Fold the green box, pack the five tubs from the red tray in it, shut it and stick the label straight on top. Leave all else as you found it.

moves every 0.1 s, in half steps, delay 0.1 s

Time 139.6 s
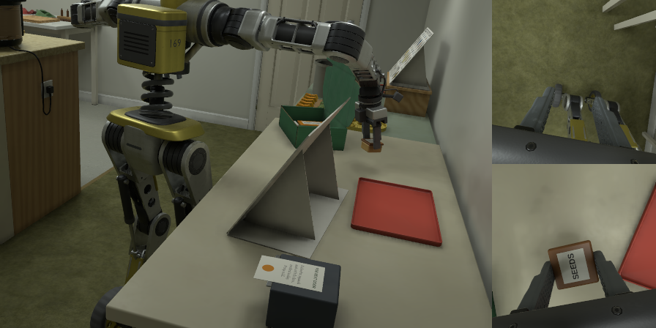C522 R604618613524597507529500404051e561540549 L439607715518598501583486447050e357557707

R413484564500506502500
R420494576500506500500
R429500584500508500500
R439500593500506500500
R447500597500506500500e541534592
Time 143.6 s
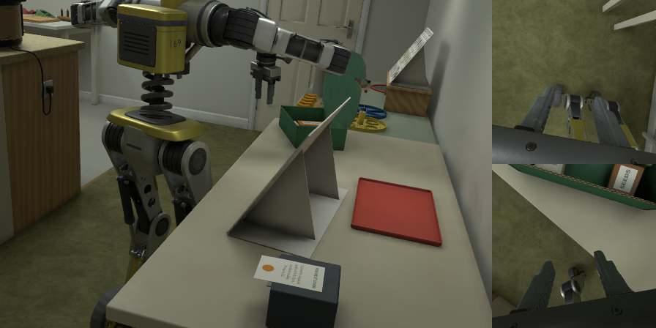C522 R517611677502599513570508429053e567562622 L439607715518598501583486447050e357557707

R381498520506462508497
R427498512504480506500
R478500505
R500500500
R502500500500500500500
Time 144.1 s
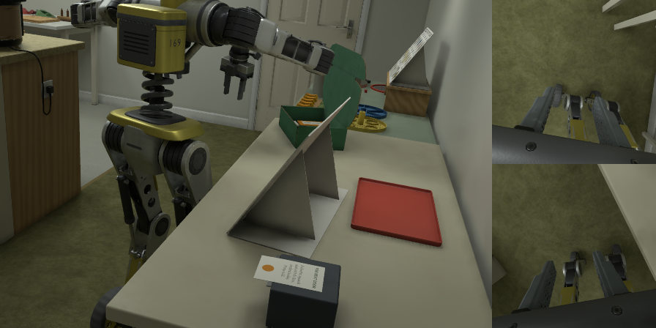C522 R497611680494598516583514446050e560564632 L439607715518598501583486447050e357557707

R500500500
hold
hold
B500500504
B500500516
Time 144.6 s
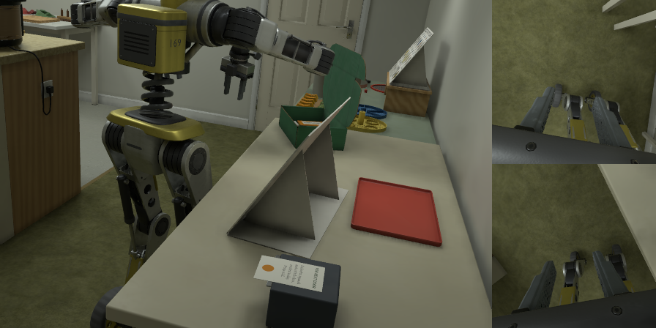C522 R497611680494598516583514446050e560564632 L439607715518598501584486447050e357557706

B500500532
L498500500 B500500547
R498500500 B500500558
L498500500 B500500565
B500500566
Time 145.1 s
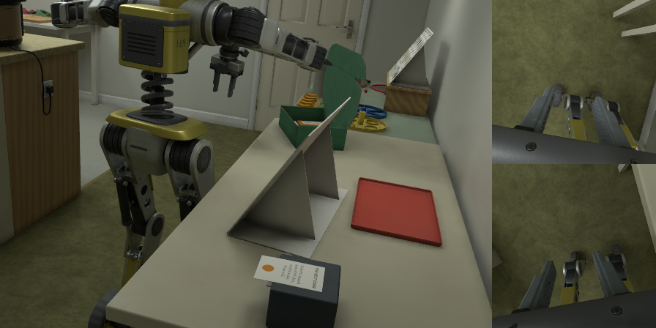C522 R485611687491598515591514460050e556564647 L422607712517598504591486461050e345557693

B500500561
B500500552
B500500540
B500500524
L502500500 B502500509
